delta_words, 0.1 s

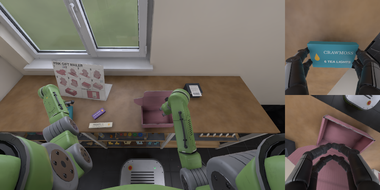R 155 629 325, 0 96 29, -90 12 -41, 0, tips 19 -8 146, 18 5 146, -18 5 146, -18 -8 146. L -573 747 361, -16 99 -5, 33 1 -94, 114, tips 19 66 148, 18 -64 148, -18 -64 148, -18 65 148. Base. Head 0 54. Camera 1602, 0 81 58, 100 0 0

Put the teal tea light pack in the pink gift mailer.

R right 2 near 1 tipaway 0 open 1t500503500i500497499m500497498r500504499 L right 61 up 16 away 13 cw 10 tipright 1 close 15t500473503i500542501m500544501r500457501 B500500500
